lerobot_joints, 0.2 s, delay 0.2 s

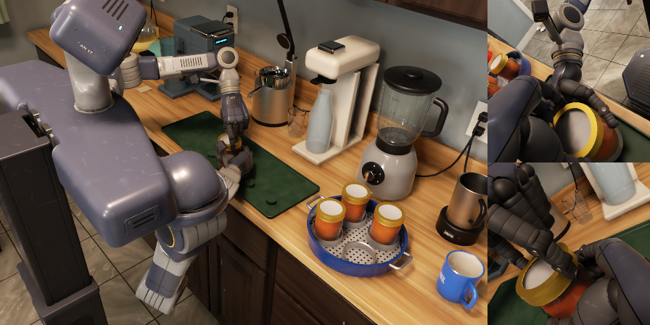R joints -92 22 63 90 8 -26 50, 481 192 68, 21 93 -31, 98 -22 0, 63, tips 16 7 124, 21 85 126, 4 86 125, -13 87 122, -27 82 109. L joints 44 86 -85 71 122 -92 -88, 480 188 121, 0 0 -100, 43 90 0, 46, tips 15 -5 125, 15 -88 126, 6 -45 63, -10 -42 56, -22 -42 51. Torso joints 628. Base. Camera -192 -668 841, 52 61 -60, 77 -64 2
{"right_j1.pos": -91.7, "right_j2.pos": 21.9, "right_j3.pos": 63.4, "right_j4.pos": 89.6, "right_j5.pos": 8.1, "right_j6.pos": -26.2, "right_j7.pos": 50.3, "right_grip.pos": 66, "right_thumb_x.pos": 15.9, "right_thumb_y.pos": 7.4, "right_thumb_z.pos": 124.4, "right_index_x.pos": 21.2, "right_index_y.pos": 85.4, "right_index_z.pos": 125.5, "right_middle_x.pos": 3.9, "right_middle_y.pos": 86.4, "right_middle_z.pos": 125.1, "right_ring_x.pos": -12.7, "right_ring_y.pos": 87.4, "right_ring_z.pos": 121.6, "right_little_x.pos": -27.1, "right_little_y.pos": 82.5, "right_little_z.pos": 108.9, "left_j1.pos": 44.2, "left_j2.pos": 86.1, "left_j3.pos": -85.3, "left_j4.pos": 70.8, "left_j5.pos": 121.8, "left_j6.pos": -92.1, "left_j7.pos": -87.8, "left_grip.pos": 48, "left_thumb_x.pos": 14.9, "left_thumb_y.pos": -5.5, "left_thumb_z.pos": 124.7, "left_index_x.pos": 14.6, "left_index_y.pos": -87.9, "left_index_z.pos": 125.6, "left_middle_x.pos": 6.1, "left_middle_y.pos": -45.4, "left_middle_z.pos": 62.5, "left_ring_x.pos": -10.1, "left_ring_y.pos": -42.2, "left_ring_z.pos": 55.9, "left_little_x.pos": -22.0, "left_little_y.pos": -42.3, "left_little_z.pos": 51.0, "t1.pos": 628.0, "forward.pos": 0.0, "left.pos": 0.0, "turn_left.pos": 0.0}

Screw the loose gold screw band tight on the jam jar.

{"right_j1.pos": -91.5, "right_j2.pos": 21.9, "right_j3.pos": 63.3, "right_j4.pos": 89.3, "right_j5.pos": 8.4, "right_j6.pos": -26.1, "right_j7.pos": 50.2, "right_grip.pos": 51, "right_thumb_x.pos": 15.9, "right_thumb_y.pos": 41.5, "right_thumb_z.pos": 118.3, "right_index_x.pos": 20.9, "right_index_y.pos": 68.5, "right_index_z.pos": 124.4, "right_middle_x.pos": 4.5, "right_middle_y.pos": 75.5, "right_middle_z.pos": 124.2, "right_ring_x.pos": -12.7, "right_ring_y.pos": 82.2, "right_ring_z.pos": 121.5, "right_little_x.pos": -26.5, "right_little_y.pos": 80.7, "right_little_z.pos": 109.1, "left_j1.pos": 40.7, "left_j2.pos": 86.6, "left_j3.pos": -85.9, "left_j4.pos": 66.9, "left_j5.pos": 121.9, "left_j6.pos": -97.4, "left_j7.pos": -96.2, "left_grip.pos": 32, "left_thumb_x.pos": 15.4, "left_thumb_y.pos": -24.9, "left_thumb_z.pos": 123.6, "left_index_x.pos": 16.3, "left_index_y.pos": -69.3, "left_index_z.pos": 124.6, "left_middle_x.pos": 6.1, "left_middle_y.pos": -44.6, "left_middle_z.pos": 63.0, "left_ring_x.pos": -10.5, "left_ring_y.pos": -41.8, "left_ring_z.pos": 56.6, "left_little_x.pos": -21.3, "left_little_y.pos": -41.5, "left_little_z.pos": 51.6, "t1.pos": 629.3, "forward.pos": 0.0, "left.pos": 0.0, "turn_left.pos": 0.0}
